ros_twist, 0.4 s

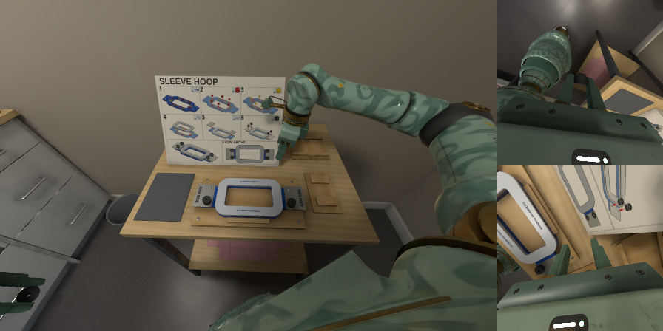R 470 -288 103, 9 11 -99, 75 -66 0, 40. L 337 311 108, -5 -22 -97, 98 -22 0, 24. Base. Head -24 48. Camera 157 -32 473, 60 -27 -75, -41 -91 0

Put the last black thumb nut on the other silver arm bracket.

right_twist: {linear: {x: 0.046, y: -0.200, z: -0.003}, angular: {x: 0.19, y: -0.19, z: -0.62}}
right_gripper: {position: 0.040}
left_twist: {linear: {x: 0.094, y: -0.223, z: -0.008}, angular: {x: -0.42, y: 0.13, z: -0.30}}
left_gripper: {position: 0.014}
cmd_vel: {linear: {x: 0.000, y: 0.000}, angular: {z: 0.000}}
head: {pan: 0.00, tilt: 0.00}
